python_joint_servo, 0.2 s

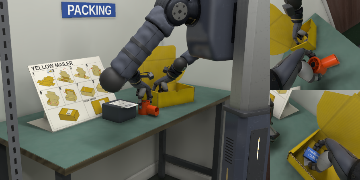R joints 77 16 -124 87 28 -37 93, 532 8 35, -3 8 -100, 91 41 0, 51, tips 15 14 125, 24 80 126, 6 82 126, -10 42 61, -22 40 54. L joints 8 42 -34 110 53 -57 -25, 416 159 44, 0 0 -100, -52 85 0, 54, tips 15 -12 124, 24 -80 125, 6 -81 125, -10 -40 64, -21 -40 57. Torso joints 758. Base. Camera -951 845 486, 88 -41 -23, -42 -91 0
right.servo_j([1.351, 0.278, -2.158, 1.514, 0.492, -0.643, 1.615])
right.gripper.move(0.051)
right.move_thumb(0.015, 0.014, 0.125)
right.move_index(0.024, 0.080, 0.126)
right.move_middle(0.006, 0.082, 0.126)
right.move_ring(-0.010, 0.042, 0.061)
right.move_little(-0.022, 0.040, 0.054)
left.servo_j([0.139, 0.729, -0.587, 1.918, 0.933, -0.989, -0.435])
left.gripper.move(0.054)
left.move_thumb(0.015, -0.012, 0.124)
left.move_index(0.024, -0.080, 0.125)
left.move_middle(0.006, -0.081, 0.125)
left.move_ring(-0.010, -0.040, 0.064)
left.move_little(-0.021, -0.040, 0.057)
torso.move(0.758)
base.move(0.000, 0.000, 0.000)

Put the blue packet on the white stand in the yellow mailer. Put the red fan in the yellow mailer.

right.gripper.move(0.052)
right.move_thumb(0.016, 0.014, 0.125)
right.move_middle(0.006, 0.080, 0.126)
right.move_ring(-0.010, 0.041, 0.064)
right.move_little(-0.021, 0.040, 0.058)
left.gripper.move(0.039)
left.move_thumb(0.016, -0.030, 0.122)
left.move_index(0.023, -0.069, 0.124)
left.move_middle(0.006, -0.071, 0.123)
left.move_ring(-0.010, -0.040, 0.061)
left.move_little(-0.020, -0.040, 0.055)
